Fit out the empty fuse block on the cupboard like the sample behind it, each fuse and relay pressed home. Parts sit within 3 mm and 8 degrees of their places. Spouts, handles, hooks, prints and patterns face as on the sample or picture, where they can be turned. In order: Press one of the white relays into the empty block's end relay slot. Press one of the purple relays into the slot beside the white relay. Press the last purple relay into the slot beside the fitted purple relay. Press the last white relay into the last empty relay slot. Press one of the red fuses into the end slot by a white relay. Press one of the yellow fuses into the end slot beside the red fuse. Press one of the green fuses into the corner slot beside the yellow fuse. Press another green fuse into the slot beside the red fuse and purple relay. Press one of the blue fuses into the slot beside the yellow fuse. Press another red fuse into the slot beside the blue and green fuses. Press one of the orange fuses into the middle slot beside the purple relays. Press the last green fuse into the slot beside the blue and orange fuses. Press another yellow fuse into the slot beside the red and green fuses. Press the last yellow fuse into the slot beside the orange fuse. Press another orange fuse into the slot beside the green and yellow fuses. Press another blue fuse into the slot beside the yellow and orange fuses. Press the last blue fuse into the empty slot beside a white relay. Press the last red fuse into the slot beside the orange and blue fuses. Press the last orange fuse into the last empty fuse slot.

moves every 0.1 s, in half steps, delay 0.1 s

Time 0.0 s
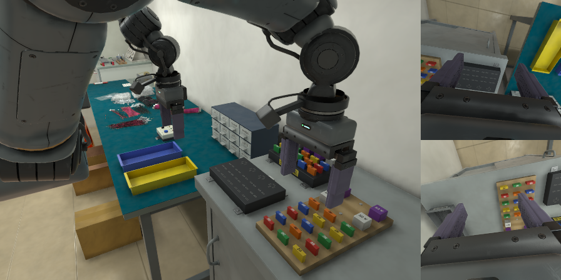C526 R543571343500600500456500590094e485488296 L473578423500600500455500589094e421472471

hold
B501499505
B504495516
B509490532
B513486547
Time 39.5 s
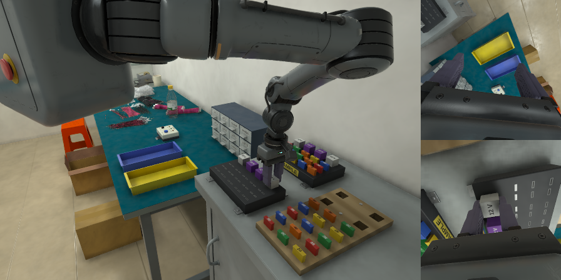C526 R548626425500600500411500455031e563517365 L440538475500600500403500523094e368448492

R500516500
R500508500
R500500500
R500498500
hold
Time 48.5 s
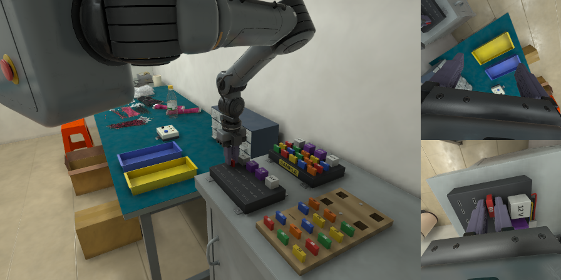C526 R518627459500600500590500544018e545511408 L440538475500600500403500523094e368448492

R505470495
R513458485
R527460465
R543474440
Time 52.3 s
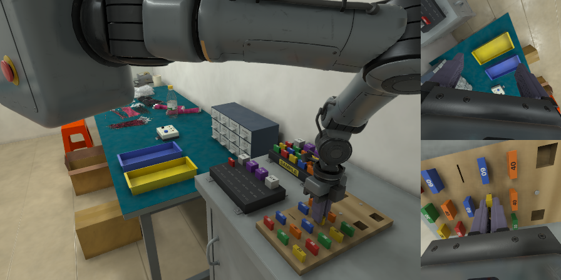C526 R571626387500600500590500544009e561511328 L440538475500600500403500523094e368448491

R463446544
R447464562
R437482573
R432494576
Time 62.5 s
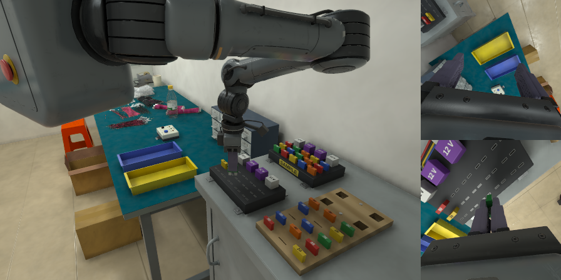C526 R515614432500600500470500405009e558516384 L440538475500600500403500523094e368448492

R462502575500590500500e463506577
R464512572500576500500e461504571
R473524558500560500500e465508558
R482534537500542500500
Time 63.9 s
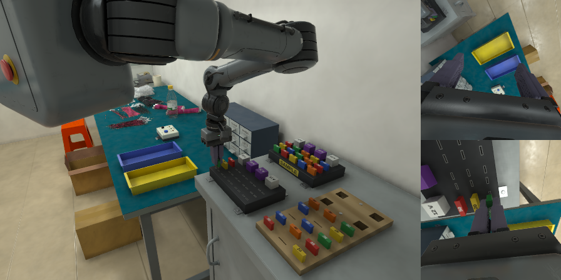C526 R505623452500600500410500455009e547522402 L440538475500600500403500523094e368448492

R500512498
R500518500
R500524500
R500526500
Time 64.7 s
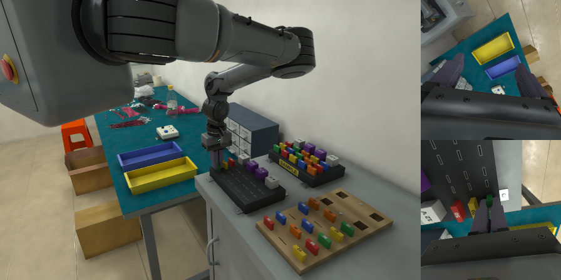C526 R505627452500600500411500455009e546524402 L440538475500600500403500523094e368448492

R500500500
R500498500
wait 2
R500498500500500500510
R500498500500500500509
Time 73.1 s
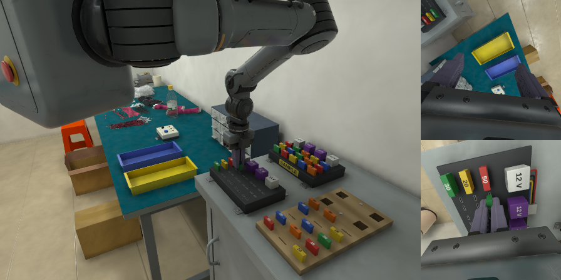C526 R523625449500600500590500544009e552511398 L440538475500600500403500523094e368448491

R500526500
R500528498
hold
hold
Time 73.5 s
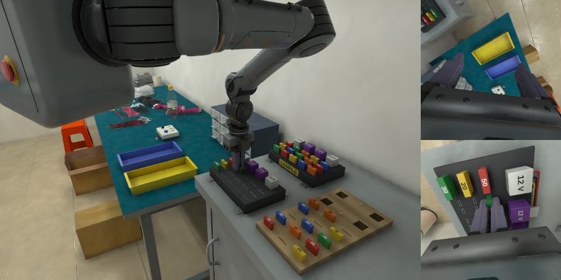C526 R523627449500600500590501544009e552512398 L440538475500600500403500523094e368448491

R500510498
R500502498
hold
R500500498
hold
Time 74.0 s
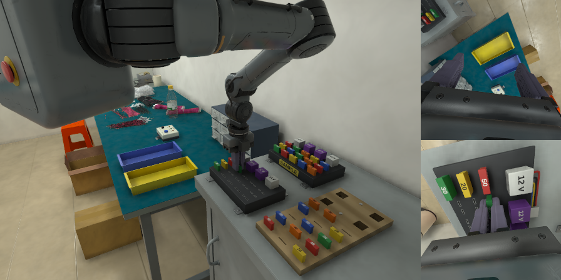C526 R523627449500600500590500544009e552512398 L440538475500600500403500523094e368449491

hold
R500500498500500500510
R500500498500500500509
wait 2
R500494502
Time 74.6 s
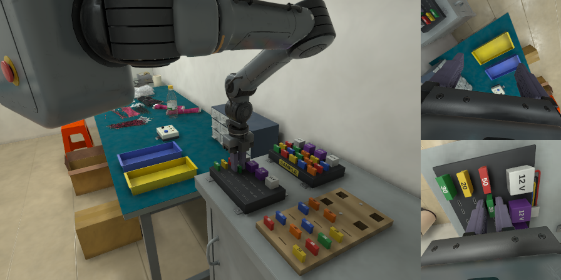C526 R523627448500600500590500544018e552512398 L440538475500600500403500523094e368448491

R500484502
R505470497
R513458487
R527458469
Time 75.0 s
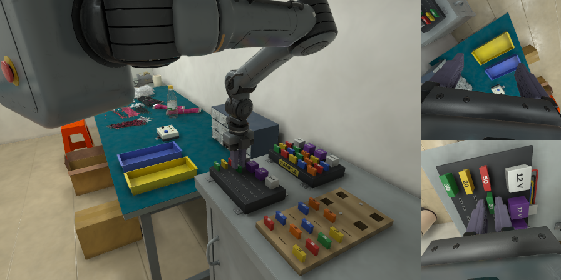C526 R524623448500600500590500544018e554508395 L439538475500600500403500523094e368448491

R545472448
R557488431
R564498425e533504408 Le500500502
R566504423
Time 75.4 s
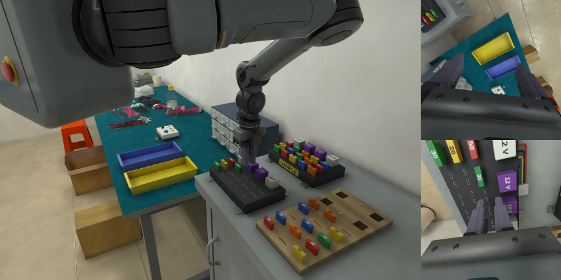C526 R534617436500600500590500544018e561505378 L440538475500600500403500523094e368449492

R565506421e522512402 Le502500501
R566506423e515514400
R565506421
R566506423
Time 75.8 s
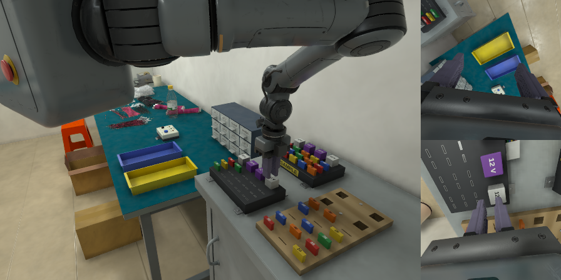C526 R549618418500600500590500544018e565507357 L440538475500600500403500523094e368448492

R566508424e497506412
R560518432e494514423
R546534444
R529544466
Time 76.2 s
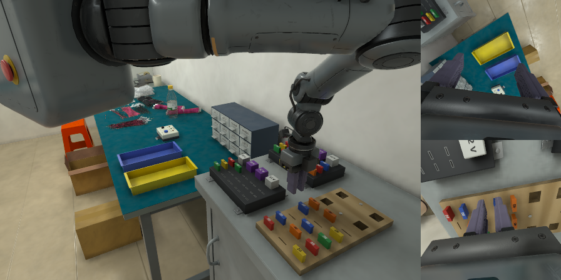C526 R563622402500600500590500544018e564510341 L440538475500600500403500523094e368448492

R511548487
R501542498
R500528500
R502514500
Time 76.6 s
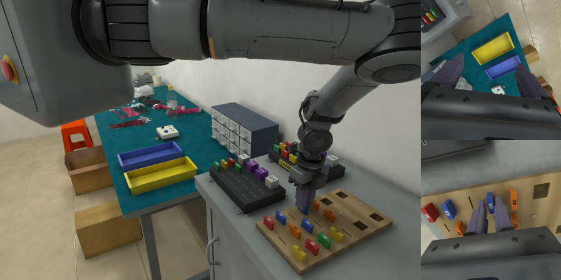C526 R565630399500600500590500544018e564513343 L440538475500600500403500523094e368448492

hold
hold
hold
R499500502500500500482
hold
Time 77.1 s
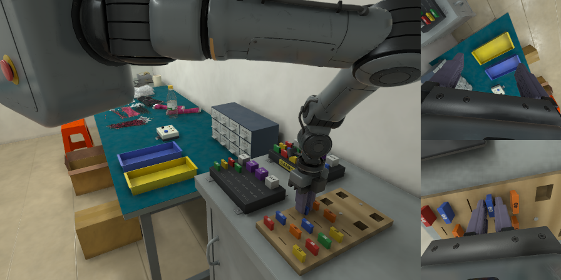C526 R565632399500600500590500544018e564514344 L440538475500600500403500523094e368448492

R500500500
hold
hold
hold
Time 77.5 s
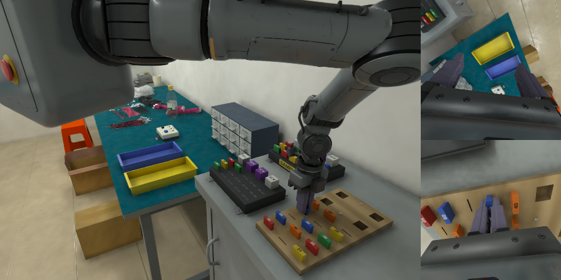C526 R565632399500600500590500544009e564514344 L440538475500600500403500523094e368448492

R500494500
R500484500
R499466502
R493446506
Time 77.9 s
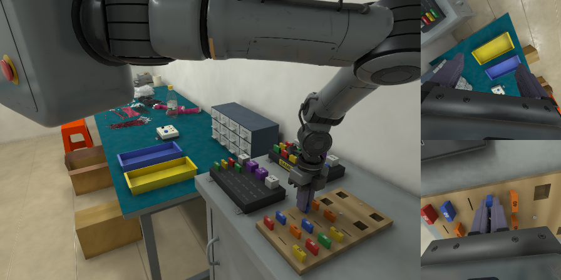C526 R565628399500600500590500544009e564512342 L440538475500600500403500523094e368448492

R478438520
R460446538
R443464555
R433480565e506494568
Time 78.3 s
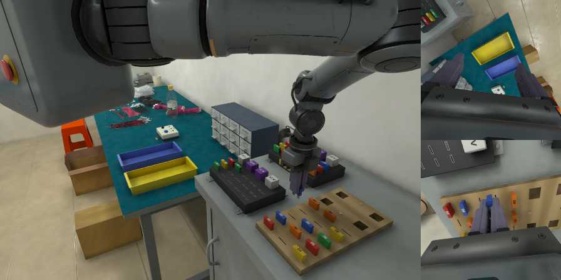C526 R557617407500600500590500544009e564509345 L440538475500600500403500523094e368448492

R426492567e504498577
R426496569e499504582
R426496569e495504583
R427494571
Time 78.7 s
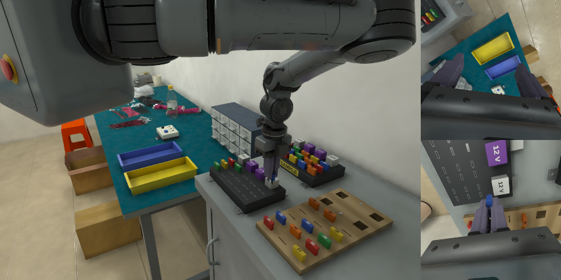C526 R541615422500600500590500544009e564509363 L440538475500600500403500523094e368448492

R428496569
R426496569
R430502566
R435510563
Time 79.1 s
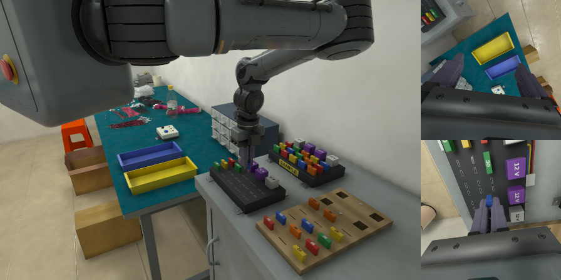C526 R524615437500600500590500544009e559512383 L440538475500600500403500523094e368448492

R450522547
R468534528
R487534513
R495526505
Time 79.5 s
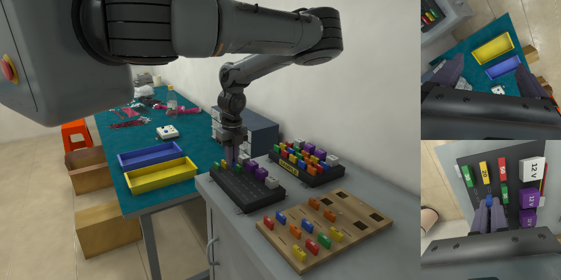C526 R516621445500600500590500544009e554517393 L440538475500600500403500523094e368448492

R500514500
hold
hold
hold
R500502502
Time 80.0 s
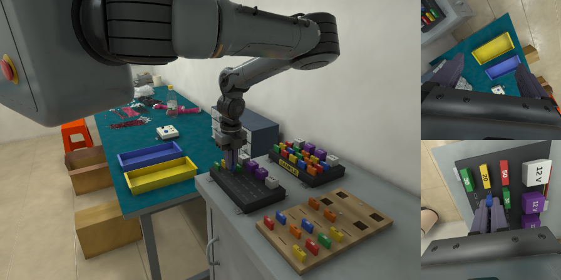C526 R516623445500600500590500544009e554518393 L440538475500600500403500523094e368448492

R500504502
R498508500
R498512500
R500520500
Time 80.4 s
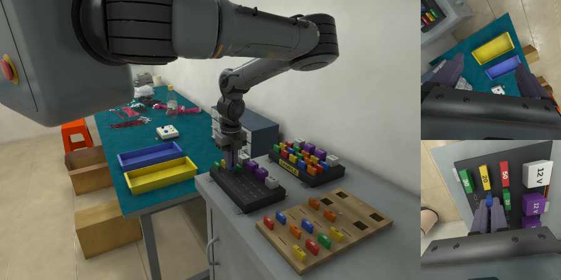C526 R516625445500600500590500544009e553519393 L440538475500600500403500523094e368448492

R500524500
R500526500
R500526500
R500524498
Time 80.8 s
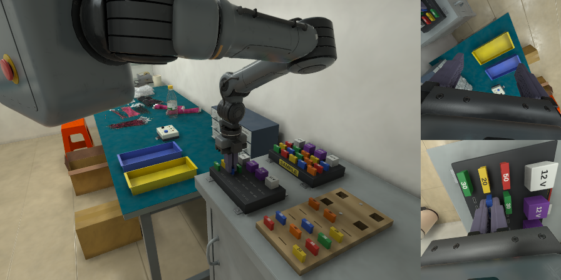C526 R516627445500600499590501544009e553520394 L440538475500600500403500523094e368448492

hold
R500508498
R500500498
Re500492502
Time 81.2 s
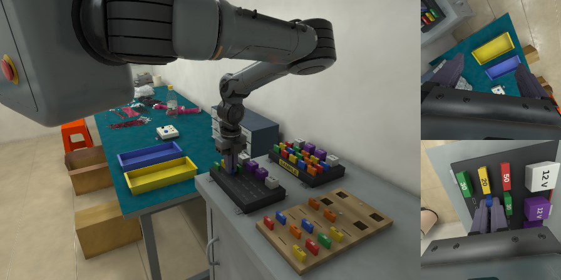C526 R516627445500600500590500544009e553521394 L440538475500600500403500523094e368448492

hold
R500498500
hold
R500498500500500500510
R500498500500500500509
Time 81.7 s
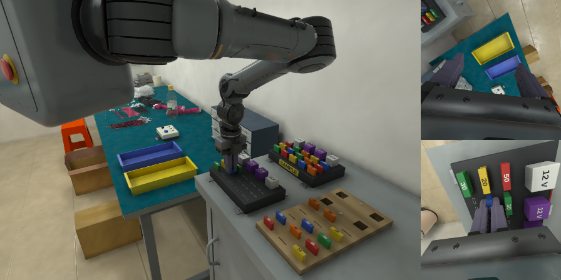C526 R516627445500600500590500544009e553520394 L440538475500600500403500523094e368448492

hold
hold
hold
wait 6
R500490500
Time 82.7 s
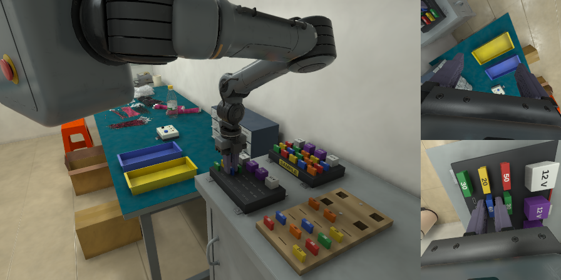C526 R516627445500600500590500544018e553519394 L440538475500600500403500523094e368448492

R501478498
R504464491
R509456477
R518466448
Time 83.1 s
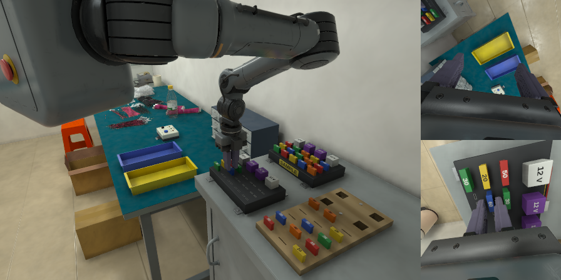C526 R517621444500600500590500544018e555515391 L440538475500600500403500523094e368448492

R527482424
R530494411
R533500408
R533504406
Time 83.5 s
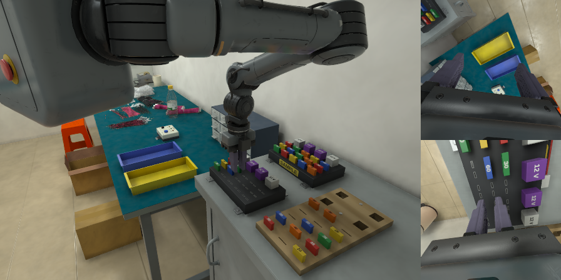C526 R523617427500600500590500544018e562513372 L440538475500600500403500523094e368448492

R532506404
R533506406
R535506405e501490395
R533508406e493492393
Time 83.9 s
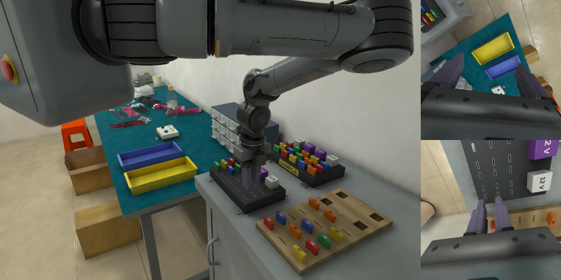C526 R530618408500600500590500544018e564512355 L440538475500600500403500523094e368448492

R532512410e487494394
R525526426
R520540448
R509548471e490528476
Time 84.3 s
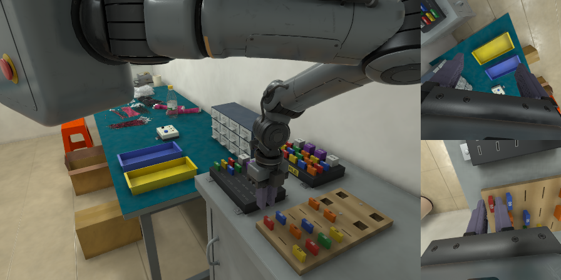C526 R537623388500600500590500544018e561512331 L440538475500600500403500523094e368448492

R502546489e497528497
R500534500e500518510
R500518502e502506508
R500508502
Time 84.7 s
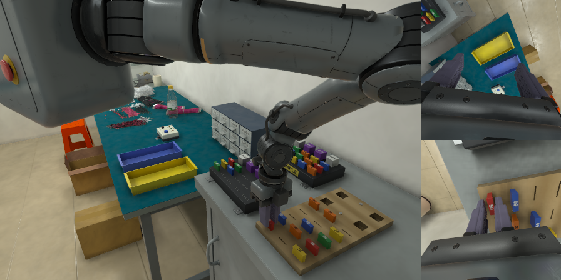C526 R538632386500600500590500544018e561516332 L440538475500600500403500523094e368448492

hold
R500500500
hold
R500500500500500500482
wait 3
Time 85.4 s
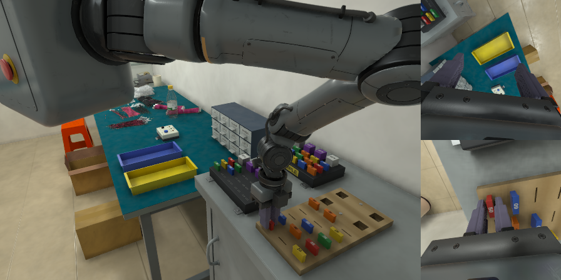C526 R538632386500600500590500544018e561516332 L440538475500600500403500523094e368448492

hold
hold
R500498500
R500488500
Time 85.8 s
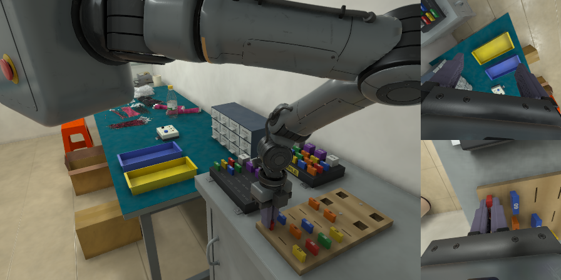C526 R538632386500600500590500544009e561516332 L440538475500600500403500523094e368448492

R500472502
R496450509
R489436521
R476442547
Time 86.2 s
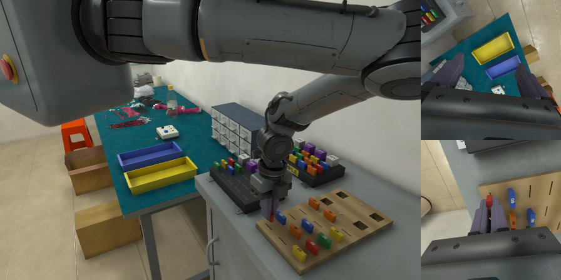C526 R537622388500600500590500544009e561513330 L440538475500600500403500523094e368448492

R466456572
R457474588e518498611
R453490594e513498624
R452494598
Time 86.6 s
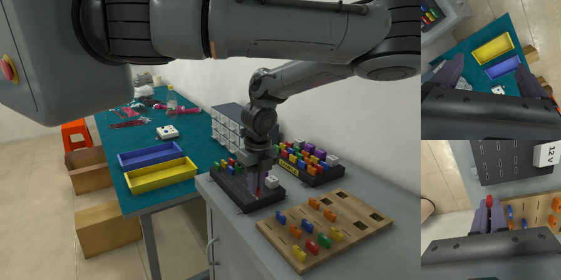C526 R528616406500600500590500544009e564512352 L440538475500600500403500523094e368448492

R452494598
R451496596
R453498596
R454502593
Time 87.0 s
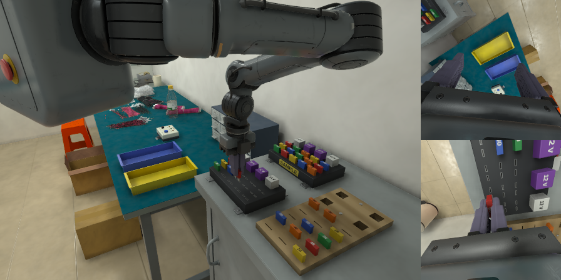C526 R517615428500600500590500544009e560515378 L440538475500600500403500523094e368448492

R459510586
R469526561
R482538535
R493534514
